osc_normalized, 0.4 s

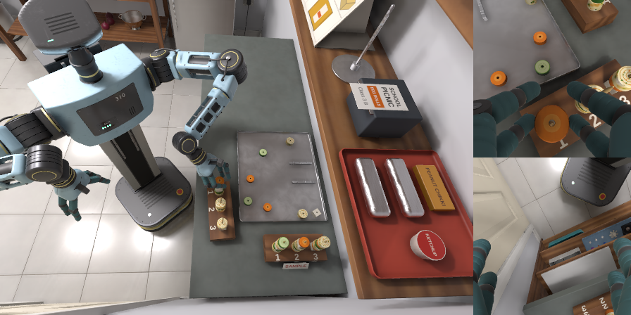R 302 -220 273, 0 0 -100, -39 92 0, 112, tips 19 -66 131, 19 66 131, -19 66 131, -19 -66 131. L 504 161 173, 59 26 -76, 41 -91 0, 24, tips 19 21 130, 19 -19 130, -19 -24 131, -19 24 131. Base. Camera 765 -105 1027, -31 38 -87, 68 73 8

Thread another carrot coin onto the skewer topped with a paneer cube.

[0.000, 0.000, 0.000, 0.000, 0.000, 0.000, -1.00, 0.000, 0.000, 0.000, 0.000, 0.000, 0.000, 0.000, 0.000, 0.000, 0.000, 0.000, 0.000, 0.003, 0.003, -0.210, 0.000, 0.000, 0.000, 0.59, 0.000, 0.000, 0.000, 0.000, 0.000, 0.000, 0.000, 0.000, 0.000, 0.000, 0.000, 0.000, 0.000, 0.000, 0.000]
